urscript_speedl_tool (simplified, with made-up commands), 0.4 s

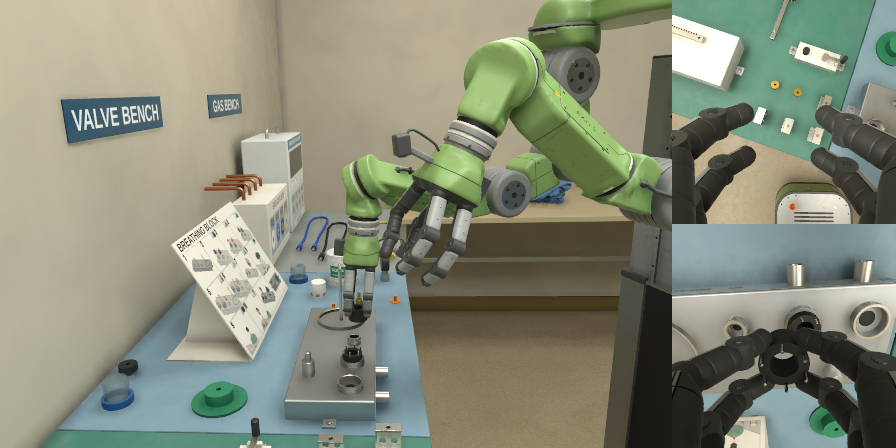R 29 412 940, -8 100 -4, -10 -5 -99, 15, tips 18 -16 146, 18 15 146, -18 16 146, -18 -15 147. L 82 208 610, -47 87 -11, -24 0 97, 44, tips 18 30 146, 18 -30 147, -18 -30 147, -18 30 147. Base. Camera 1407, -1 25 97, 100 3 0

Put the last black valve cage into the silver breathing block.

right: speedl(in_tool([-0.010, 0.207, 0.119, 0.02, -0.01, 0.00]), a=5)
right: rq_move(254)
right: set_thumb([0.000, 0.000, 0.000])
right: set_index([0.000, 0.000, 0.000])
right: set_middle([0.000, 0.000, 0.000])
right: set_ring([0.000, 0.000, 0.000])
left: speedl(in_tool([0.000, -0.001, 0.000, 0.00, 0.00, 0.00]), a=5)
left: rq_move(167)
left: set_thumb([0.000, 0.000, 0.000])
left: set_index([0.000, 0.000, 0.000])
left: set_middle([0.000, 0.000, 0.000])
left: set_ring([0.000, 0.000, 0.000])
set_base([0.000, 0.000, 0.000])
